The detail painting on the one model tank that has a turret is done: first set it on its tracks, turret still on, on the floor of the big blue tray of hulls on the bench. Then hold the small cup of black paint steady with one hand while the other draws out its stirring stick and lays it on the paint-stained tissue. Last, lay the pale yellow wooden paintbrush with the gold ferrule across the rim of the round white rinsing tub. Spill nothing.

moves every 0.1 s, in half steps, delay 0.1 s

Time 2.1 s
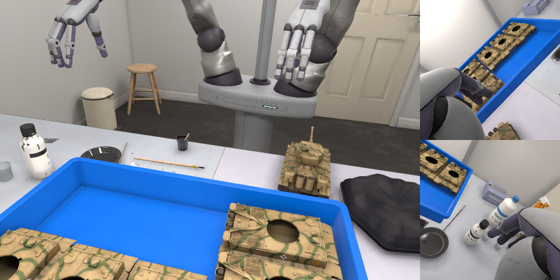C529 R423545431500600500456500410106t516488636i528615637m505616638r482616634 L549541407500600500544500590106t517512636i528385637m505384638r482384634

hold
Lt500502500i500497499m500499500
Lt500509497i501489495m500493497r500497499
Lt499517491i502479487m500488492r499492495
Lt502523485i503477482m500479486r498482488
Lt501520484i502482482m500480484r497476482
Lt502512489m500488489r498483486
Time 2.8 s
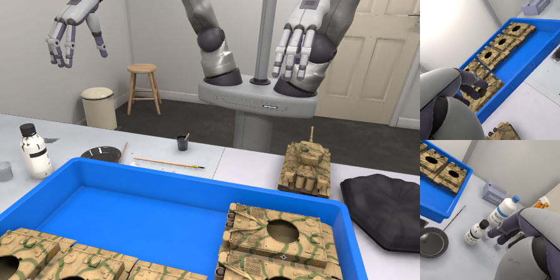C529 R423545431500600500456500410106t516488636i528615637m506616638r482616634 L549540407500600500544500590106t517530627i531365625m506371630r481375628

Lt499505494m500493492r499493492
Lt498501498m500495495r499495494
Lt499500499m500496496
L501502498501502498500
L503506497503506497500i500501501m500500501r500500501
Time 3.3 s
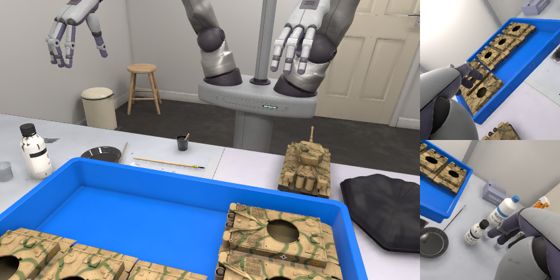C529 R423545431500600500456500410106t516488636i528615637m506616638r482616634 L549540407500600500544500590106t516541616i532355614m505355615r479355611

L508514494504512495500t500496503i499506506m500507506r501506506
L512522489506518492500t500492508i499512511m500512511r501512511
L516526484509524492500t500489510i499512511m500512511r501512511
L517530483512528492500i500501501m500501500r501505505
L519530484515530492500t500486507i500507503m500504500r500504503
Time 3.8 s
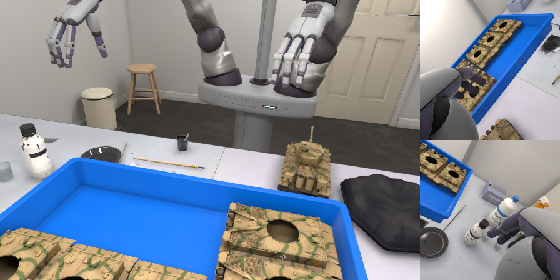C529 R423545431500600500456500410106t516488636i528615637m506616638r482616634 L552545405505600505556493583106t517533623i531366624m506365625r480365621

L519530484515532492500t500501500i500504503m500503503
L517528486515532494500t500501499i500504503m500503503
L514528486515532497500t500502499i500499500m500500501
L514528486514532499500t500489505i500506502m500503500
L514526486514532502500t500501499i500500501m500501501
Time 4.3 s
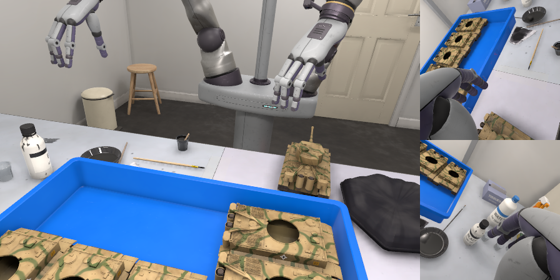C529 R423545431500600500456500410106t516488636i528615637m505616638r482616634 L556553401513598516576479561106t517528626i530370627m506368627r481369624

L514524486515532504500t500499501i500502501m500501501
L513524488515532504500t500486505i500509504m500506503
L515524489513530506500t500502498i500498499m500500501
L515524489512530507500m500498500
L515524489511530509500
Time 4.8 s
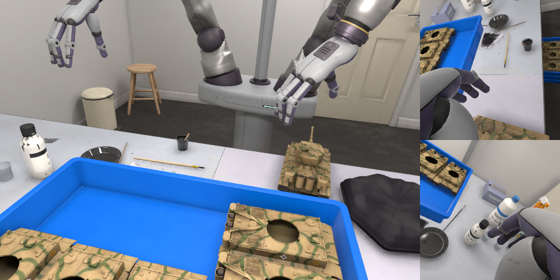C529 R423545431500600500456500410106t516488636i528615637m506616638r482616634 L560559398516596525592477532106t517517631i529377630m505373629r481369624

L512524489512530510500i500498499
L511524491511530512500
L508526494510530513500
L509526495508528515500t499503499
L508528496507528516500
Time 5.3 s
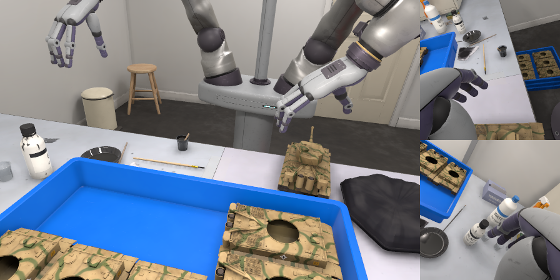C529 R423545431500600500456500410106t516488636i528615637m506616638r482616634 L563566396513595529599485502106t516525627i530370628m506369628r481369624

L507528495506530518500
L507528495504530517500
L508526496504526517500
L505524497503524515500
L505518497503518513500
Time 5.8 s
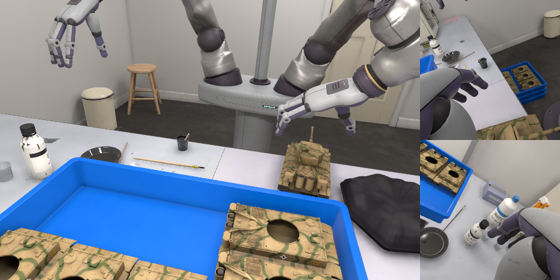C529 R423545431500600500456500410106t516488636i528615637m506616638r482616634 L565573395506595531597502475106t516527626i530370628m506369628r481369624

L503510497502512507500
L504506498500506503500
hold
hold
hold
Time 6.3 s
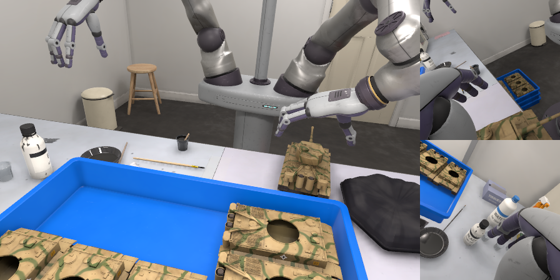C529 R424545431500600500456500410106t516488636i528615637m506616638r482616634 L566576394503595531593509465106t516527626i530370628m505369628r481369624

L497508500
L497516500
L497530500
L497540500502500501500
L496552499
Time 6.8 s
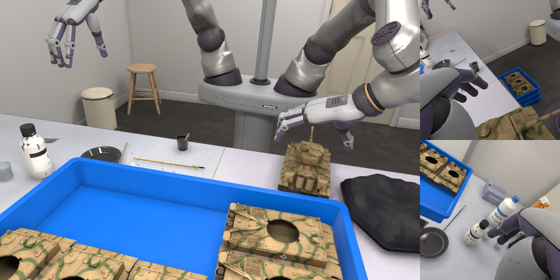C529 R423545431500600500456500410106t516488636i528615637m505616638r482616634 L565580394503595532593509466106t516527626i530370628m505369628r481369624

L496556499t500498502i500502502m500503502r500503502
L497556500t500498501i500501500m500501500
L500550500t500492504i500504502m500503501
L502538501t500498501i500501501m500501500r500501501
L500528500t500494502i500504502m500503501
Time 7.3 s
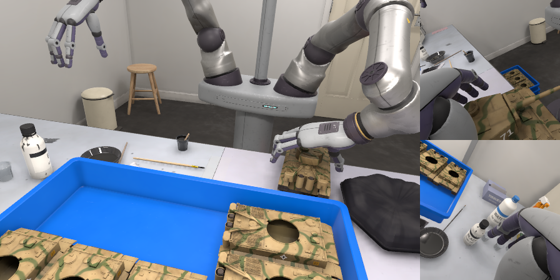C529 R423545431500600500456500410106t516488636i528615637m506616638r482616634 L564594394503594533593509466106t516523629i530373629m506372629r481372626

L500518500t501489504i500508503m500504502
L500512500t500502499i500499500m500499500
Lt500498501i500501501m500500501
Lt500508497i500496499m500498500
Lt500503500i500500501m500501502r500503502
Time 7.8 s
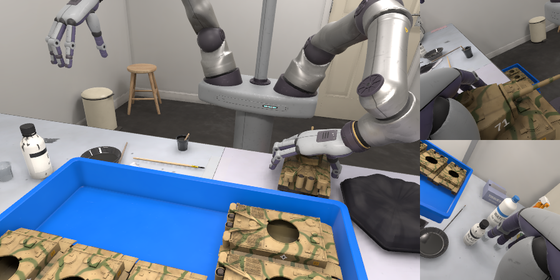C529 R423545431500600500456500410106t516488636i528615637m505616638r482616634 L565598394503595532593509466106t516518631i529376631m505373631r481372627

Lt500497503i499506504m500507505r501508505
Lt500490506i499512507m500512507r501512507
Lt500490505i499512506m500513505r501511505
Lt500490503i499512503m500512502r501511502
Lt500501499i500501500m500511500r501511501
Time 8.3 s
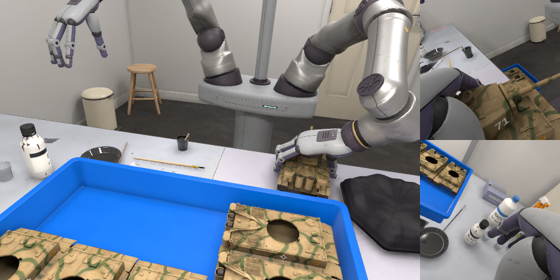C529 R423545431500600500456500410106t516488636i528615637m505616638r482616634 L565598394503595532593509466106t516515635i529384637m505386638r482385634

Lt500494502i500502501m500500501r500504500
Lt500485504i500504502m500500501
Lt500475506i499510503m500502501
Lt500474505i499513503m500505500r500503501
Lt500476504r500504501
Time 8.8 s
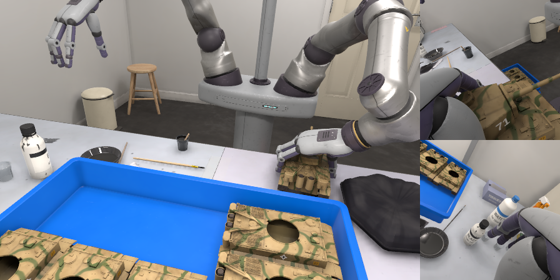C529 R423545431500600500456500410106t516488636i528615637m505616638r482616634 L565598394503595532593509466106t517513635i528385637m505388638r483388633

hold
Lt500478504
Li499512503m500506500r500505501
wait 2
L500496500
L498486499
L495470496500498500500
L486452491500494500500
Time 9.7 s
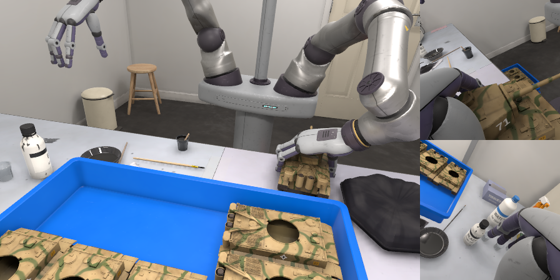C529 R423545431500600500456500410106t516488636i528615637m506616638r482616634 L564597394503595532593509466106t517512636i528386637m505389638r483388633

L474438484500488500500t499479504i499512503
L462428473500484500500
L450428469500478500500
L443434465500474500500
L443446465500470500500
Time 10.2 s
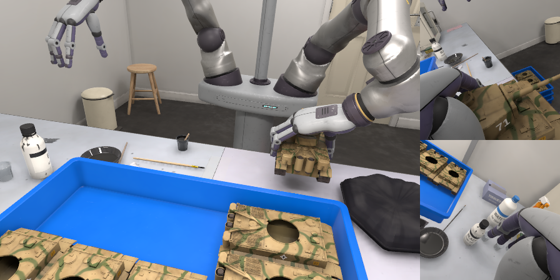C529 R423545431500600500456500410106t516488636i528615637m505616638r482616634 L556581389499595532597509477106t516512636i528387638m506389638r483388633

L443462465500468500500
L447480466497466500500
L449494468499466502500
L450498469499464502500
L449500468500464500500
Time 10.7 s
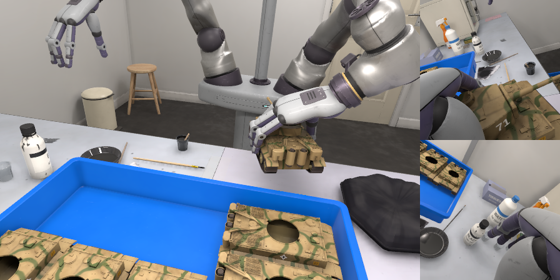C529 R423545431500600500456500410106t516488636i528615637m505616638r482616634 L541572379490595531599508507106t516512636i528387638m505389638r483388633

L450498469499464502500
L449500468497462500500
L449498468497462500500
L448498469499464502500
L448498469499464502500
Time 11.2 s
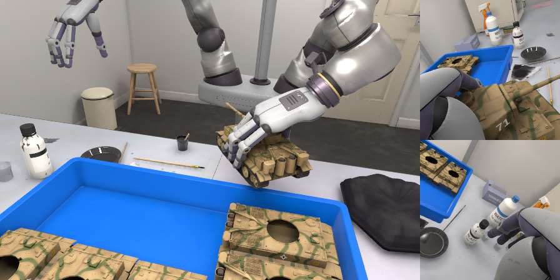C529 R423545431500600500456500410106t516488636i528615637m505616638r482616634 L526572371480595525591508541106t516512636i528387638m505389638r483388633

L448500469497464500500
L446500468497462500500
L445500469497462500500
L446500468497464500500
L445500466497464500500
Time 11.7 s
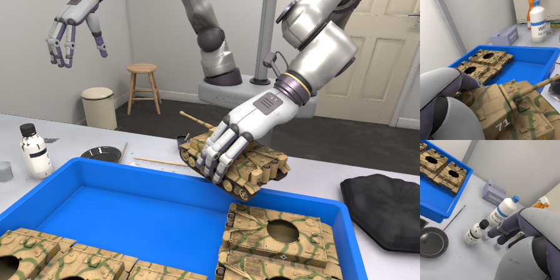C529 R423545431500600500456500410106t516488636i528615637m505616638r482616634 L511572361472595517571509570106t516512636i528387638m506389638r483388633

L440500465497464500500
L436500464497464500500
L434498463496464502500
L430498462494464500500
L434498463494466500500
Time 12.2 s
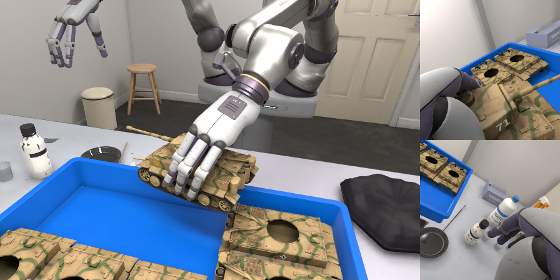C529 R423545431500600500456500410106t516488636i528615637m505616638r482616634 L495572351468594506544510589106t516512636i528387638m505389638r483388633

L442500464494470500500
L460498469496478499500
L476500488497488500500
L490502499
L497500500498498499500
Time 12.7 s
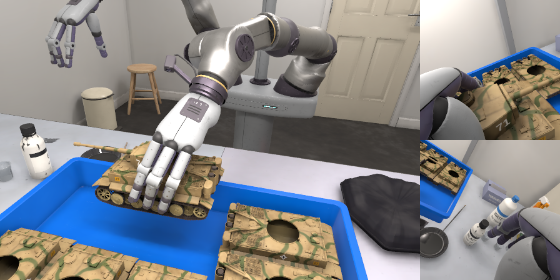C529 R423545431500600500456500410106t516488636i528615637m506616638r482616634 L482572344467594496522512597106t516512636i528387638m505389638r483388633

hold
L500498500
Lt501480504i500512503m500505501r500505501
hold
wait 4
L501506498
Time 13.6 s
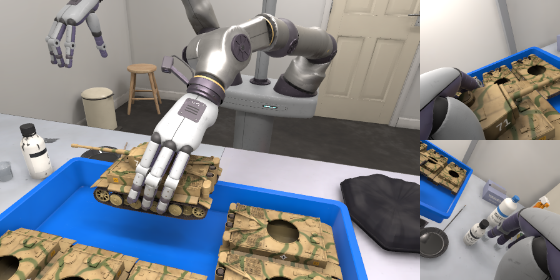C529 R423545431500600500456500410106t516488636i528615637m506616638r482616634 L482573344467594495521513597106t517512636i528387638m506389638r483389634

L503514500
L503528503502502501500
L505538504502502501500
L504552501503500500500
L506556500503500500500
